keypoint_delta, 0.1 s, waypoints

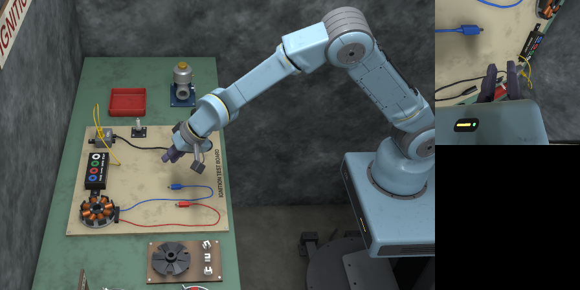R -87 883 881, -61 79 -6, -66 -55 -51, 19. Camera 977, 3 69 73, 100 -4 0

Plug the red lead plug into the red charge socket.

R517501450514507515538529485
